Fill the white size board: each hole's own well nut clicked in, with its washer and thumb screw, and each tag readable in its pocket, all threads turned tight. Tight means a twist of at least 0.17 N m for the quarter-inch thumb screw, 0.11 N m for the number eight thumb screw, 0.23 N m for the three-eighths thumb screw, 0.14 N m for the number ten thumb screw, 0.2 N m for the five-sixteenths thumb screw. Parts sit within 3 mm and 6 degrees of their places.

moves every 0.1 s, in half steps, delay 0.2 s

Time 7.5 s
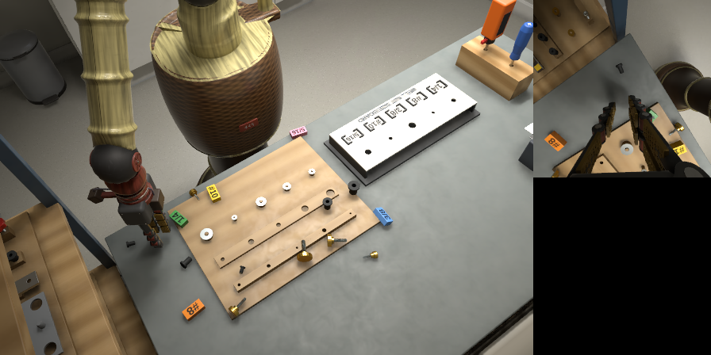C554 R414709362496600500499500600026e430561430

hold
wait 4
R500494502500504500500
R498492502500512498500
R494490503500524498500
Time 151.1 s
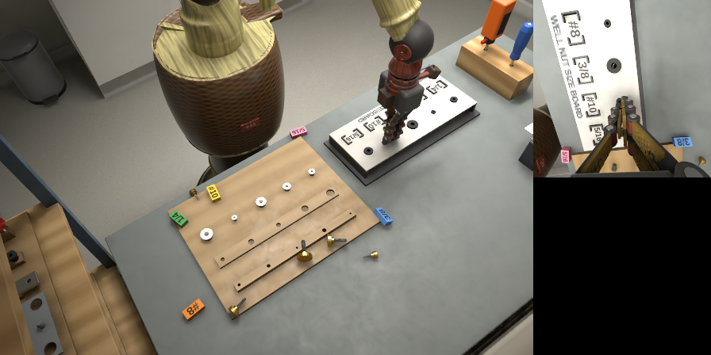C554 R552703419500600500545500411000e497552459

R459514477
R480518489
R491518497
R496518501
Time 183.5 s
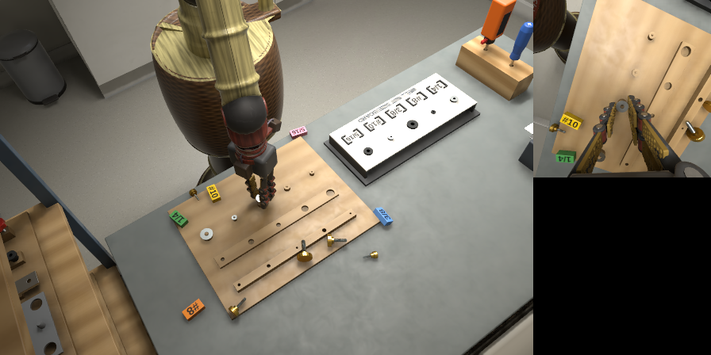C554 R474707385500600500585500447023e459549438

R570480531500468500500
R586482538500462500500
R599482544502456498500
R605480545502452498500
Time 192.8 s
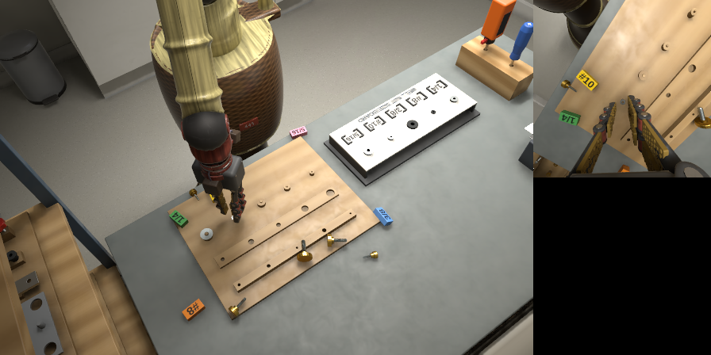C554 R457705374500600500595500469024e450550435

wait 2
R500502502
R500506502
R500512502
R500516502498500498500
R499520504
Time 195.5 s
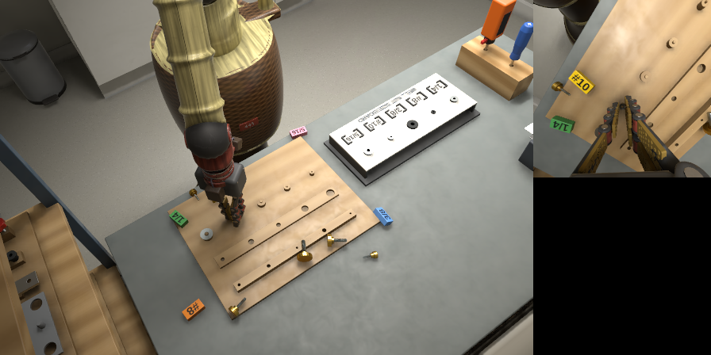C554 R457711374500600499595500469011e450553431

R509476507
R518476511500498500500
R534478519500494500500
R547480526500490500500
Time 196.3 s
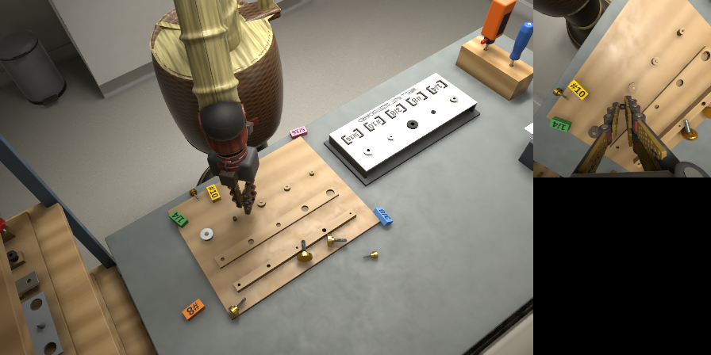C554 R466704379500600499597500475011e455548438

R605488557502480498500
R607488555502480498500
R605488557502482498500
R605486555502482498500
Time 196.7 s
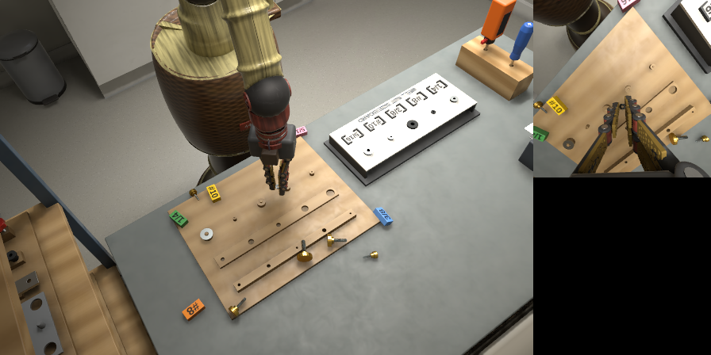C554 R487702390499600499599500486011e465546445

R605486555502482498500
R605486555502480498500
R605488555502480498500
R605488555502482498500
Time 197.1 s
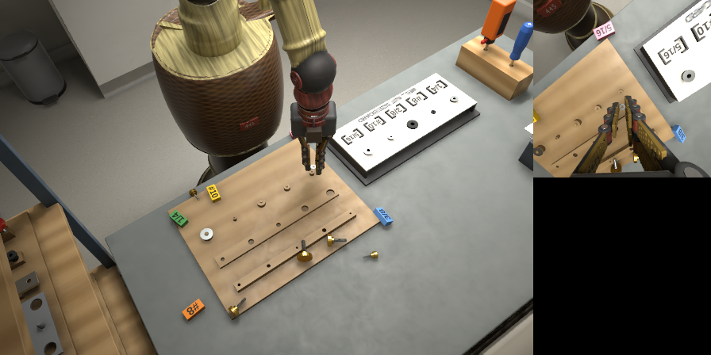C554 R508700401499600499600501499011e474545452

R605488555502482498500
R603488555502482498500
R605488555502482498500
R605488555502480498500
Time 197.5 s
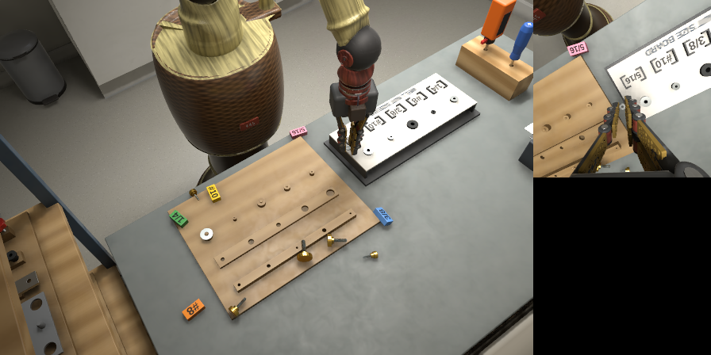C554 R529698412499600499599501512011e484545458

R607490555502480498500
R604490553502482498500
R604492553502482498500
R603492553502482498500
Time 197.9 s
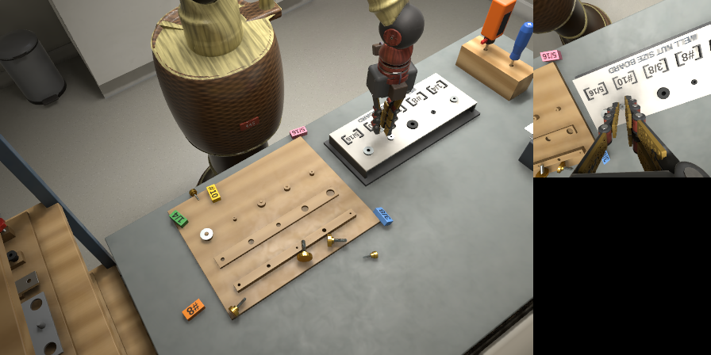C554 R551696424499600499597501526011e494548463

R598494552502482498500
R589496546502484498500
R572502538502486498500
R556506529500490498500
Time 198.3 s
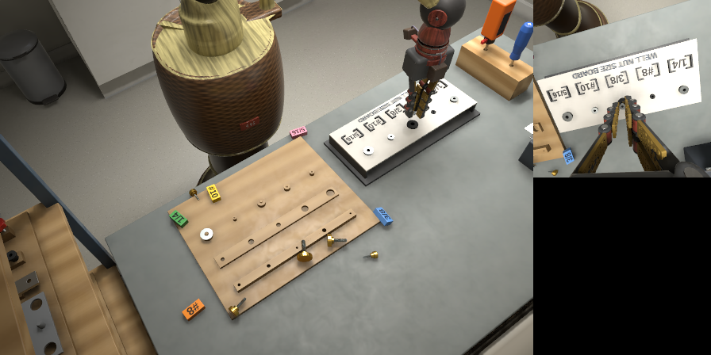C554 R572695435499600499593501537011e505552468

R536510518500494498500
R520512511502496498500
R507510505
R500508502
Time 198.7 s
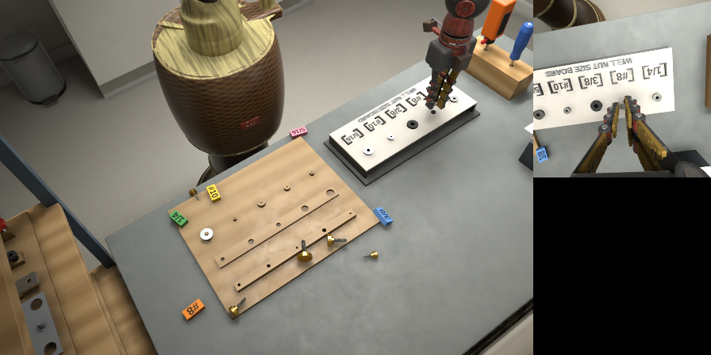C554 R584697441499600499590501544011e512557471

R496502503500500498500
hold
hold
R498498500
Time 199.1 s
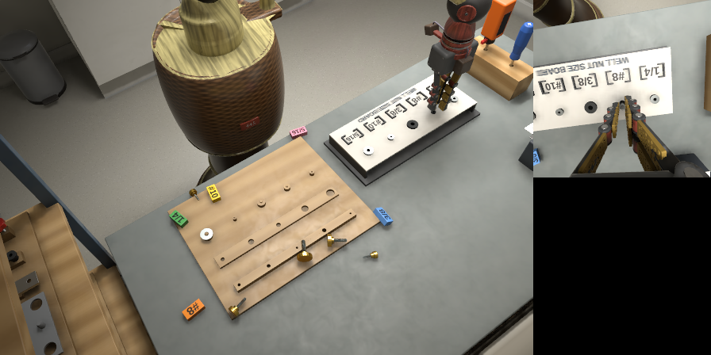C554 R585700442500600500589500545011e513558470

hold
hold
hold
hold
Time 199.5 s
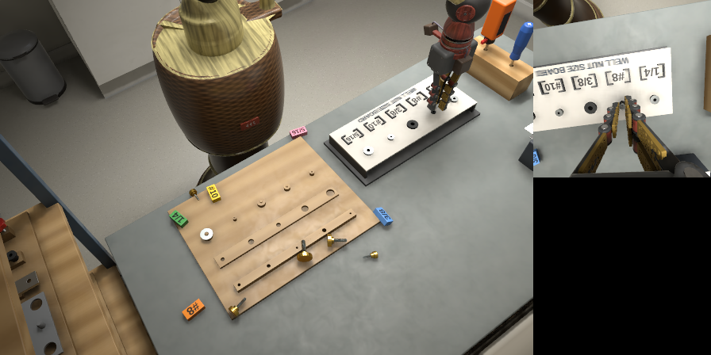C554 R585700442500600500589500545011e513558471

hold
hold
hold
R496496499
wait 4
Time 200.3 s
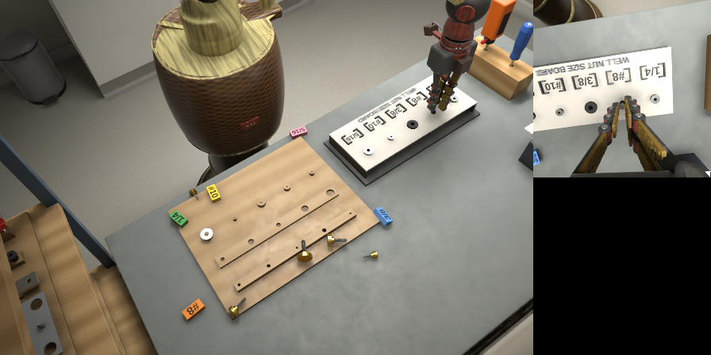C554 R585700442500600500589500545011e513558470

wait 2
R496500501
R496506501
R496514503
R498516502
R498514502
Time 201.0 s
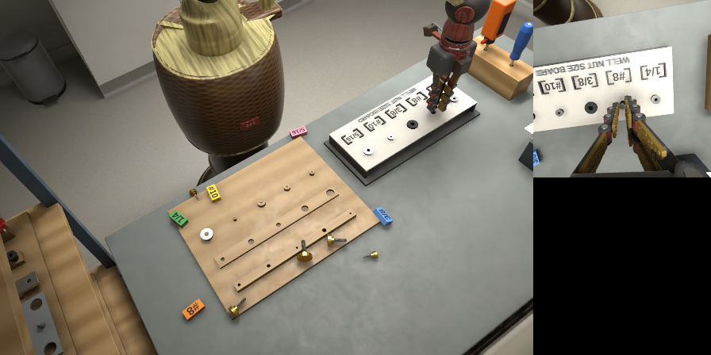C554 R585700442500600500589500545011e514558470

R498506500
hold
hold
hold
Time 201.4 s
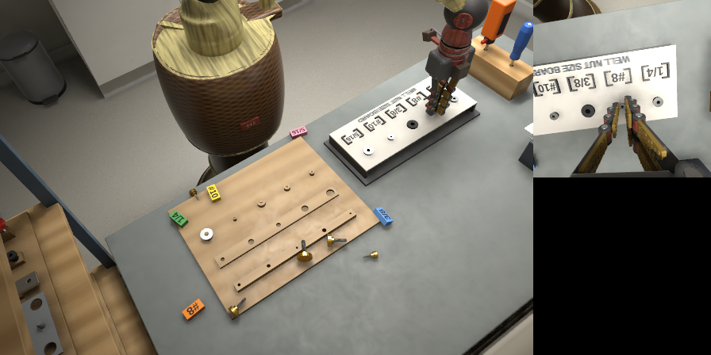C554 R585704442500600500589500545011e515560470

R498498500500500500509
hold
hold
hold
hold
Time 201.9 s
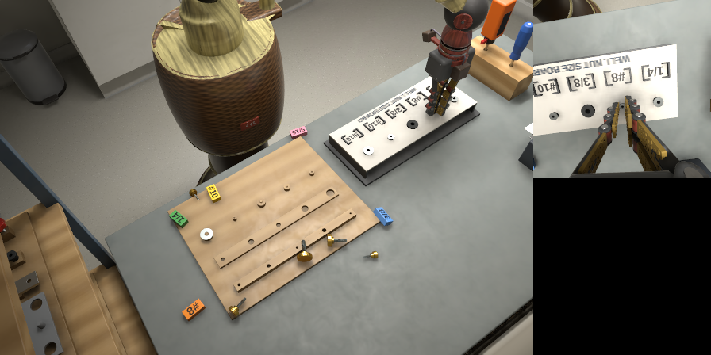C554 R585704442500600500589500545011e515560470

hold
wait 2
R496492503
R496490503
R496486501
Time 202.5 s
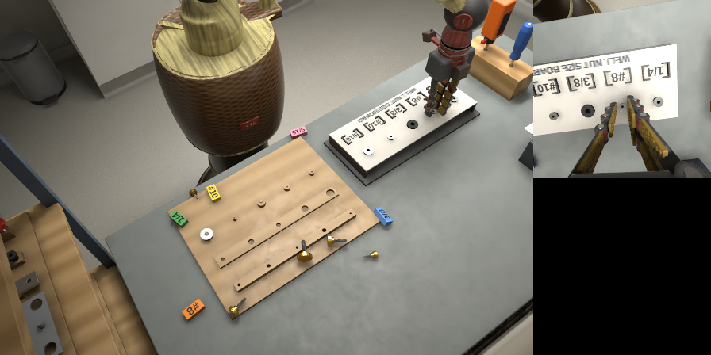C554 R585704442500600500589500545020e515560470

R496484499500500500521
R491480495500502500500
R481480493500504500500
R465478486500508500500
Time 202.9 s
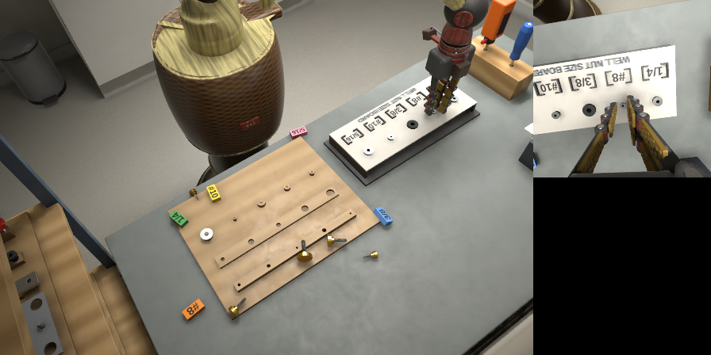C554 R585702442500600500589500545020e514559470

R449480476500512500500
R431480465500518500500
R412486458500522500500
R400488450500526500500
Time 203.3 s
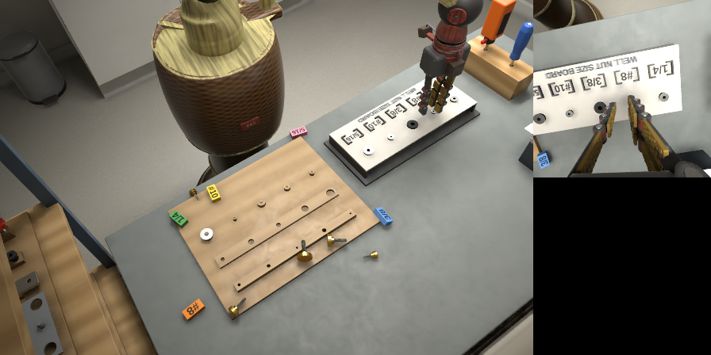C554 R579699439500600500591500540027e510556469

R394490447500526500500
R391490446498528502500
R391494446498528502500
R391494446498528502500
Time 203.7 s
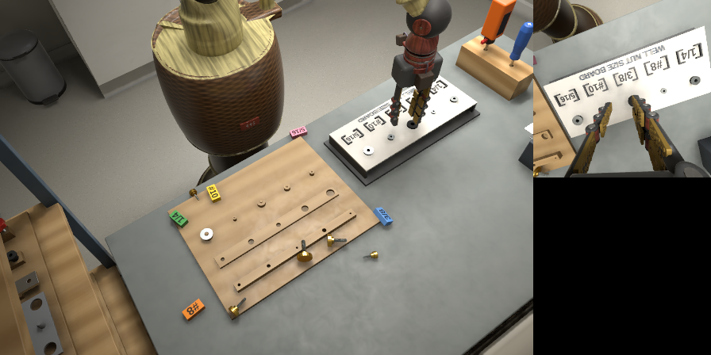C554 R561697429501600500597499525041e499550465

R391498446500526502500
R391498446500528502500
R391498444498528500500
R391500444498528500500
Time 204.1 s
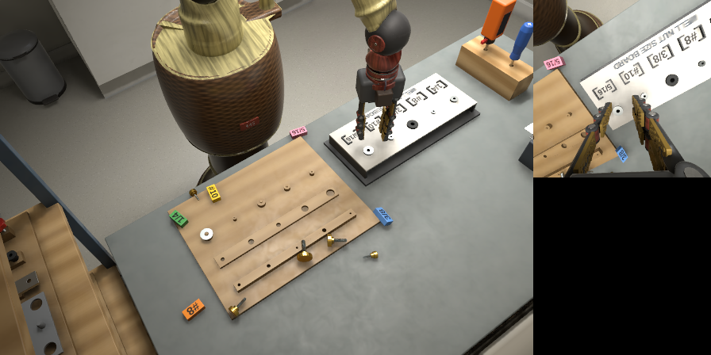C554 R539696417501600500600499505041e487546461

R391500446498526502500
R391502446498528502500
R391502446498528502500
R389504446498528502500
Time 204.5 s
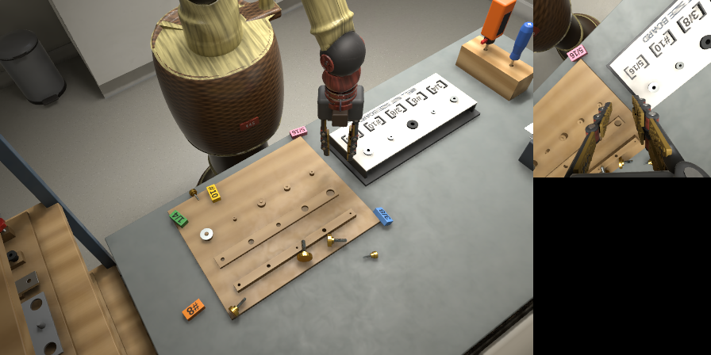C554 R518697405501600500599499486041e477544456

R391504444498528502500
R391504444498528502500
R391504444498528502500
R391504444498528502500
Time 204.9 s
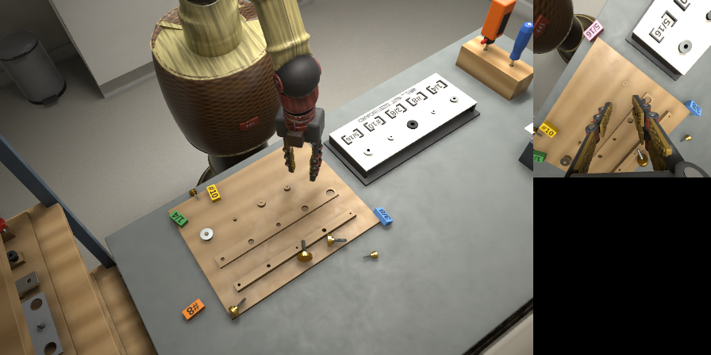C554 R496698394501600500594499467041e467544450

R391504444498528502500
R391504444500526502500
R393504443500526502500
R395502445498528502500
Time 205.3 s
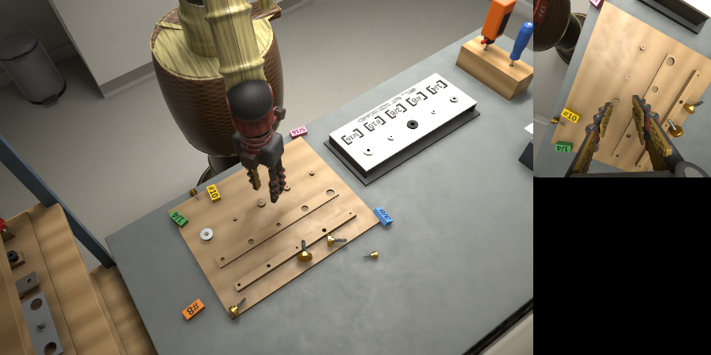C554 R475699382501600500586499449041e458546443

R397504447498526502500
R409506453498522502500
R425510462498520502500
R447510473498516502500
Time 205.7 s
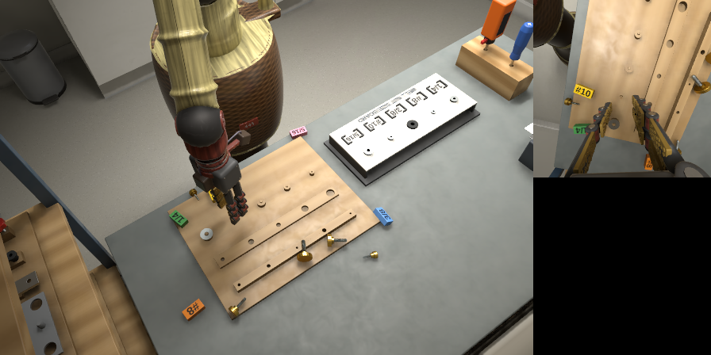C554 R454701371501600500575499434041e448549437

R464510480498510502500
R480508489
R491506495498502502500
R498502500
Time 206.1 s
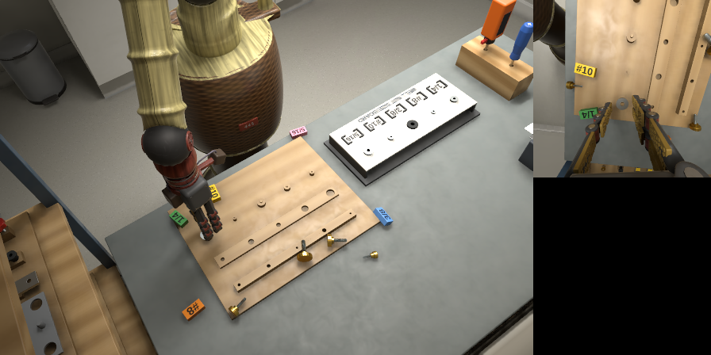C554 R442703365501600500567499426041e442553432

hold
hold
hold
hold
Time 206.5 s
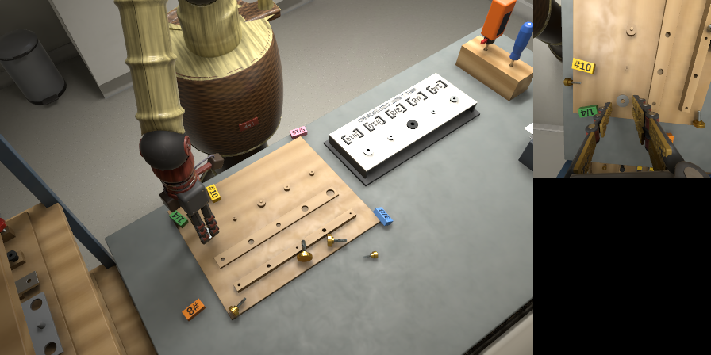C554 R440705364500600499567499425041e441554431

hold
hold
R505496503
hold
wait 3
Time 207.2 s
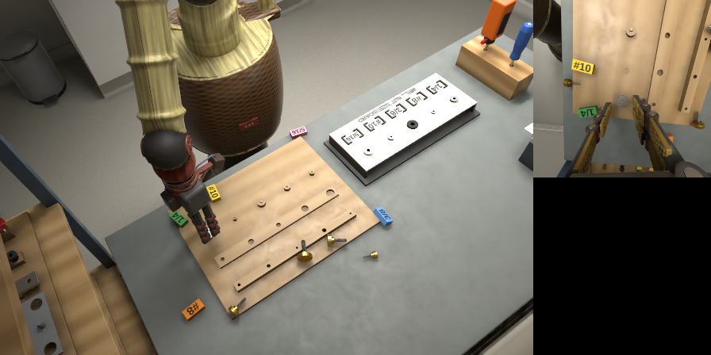C554 R441705364500600499567499425041e442554431

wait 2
R503502504
R503506504
R501512504
R500516502
R501518504
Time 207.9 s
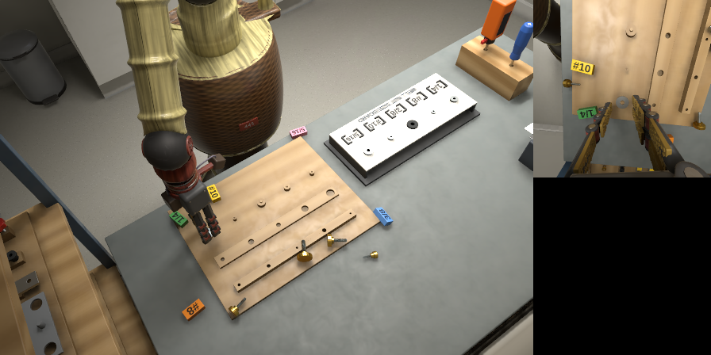C554 R441706364500600499567499425041e442554430

R502518502
R502512502500500500500
R500508502
hold
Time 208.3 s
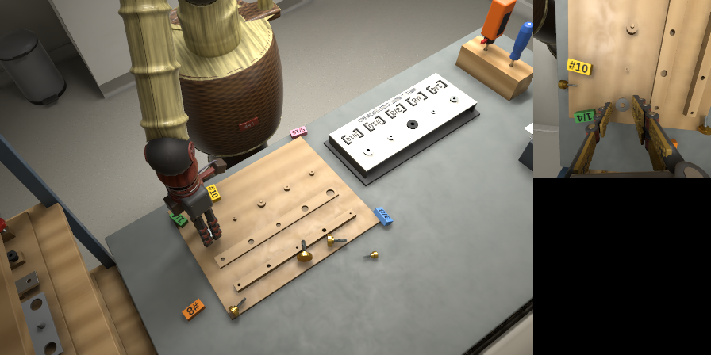C554 R441710364500600499567499425041e442556428

R501498504
hold
R501496504500500500486
R500496502
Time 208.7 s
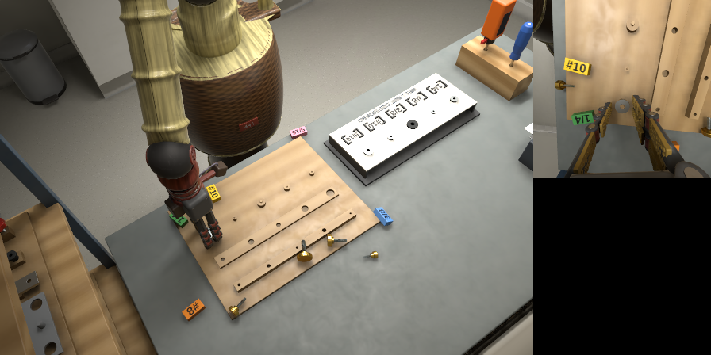C554 R441711364500600499567499425041e442557427

hold
hold
hold
hold
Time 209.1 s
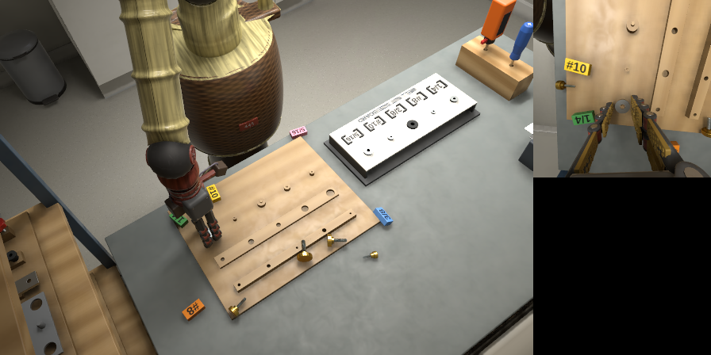C554 R441711364500600500567500425032e442557427

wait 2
R500494502
R500488502
R500482502
R503478504
R509476507500498500500
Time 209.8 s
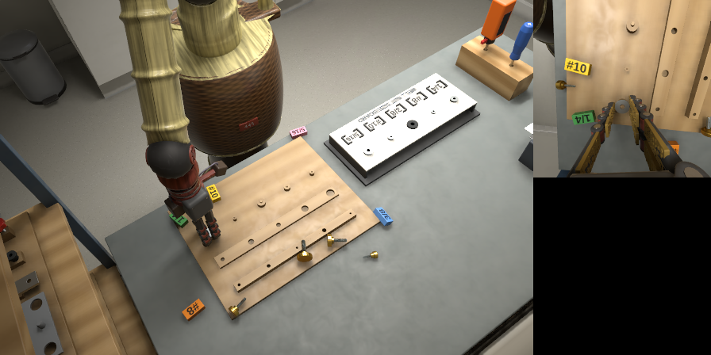C554 R441710364500600500567500425029e442557427

R518474511500496500500
R534476521500492500500
R549480528500488500500
R569484537500484500500
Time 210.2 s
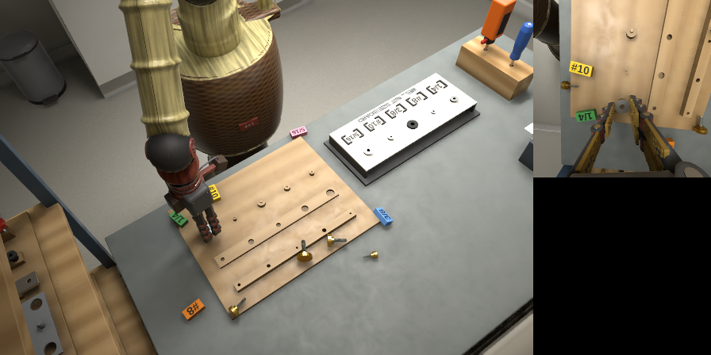C554 R443706365500600500568499426029e443554430

R585488546500480500500
R598488550500478500500
R603488555502476500500
R607488557502476500500
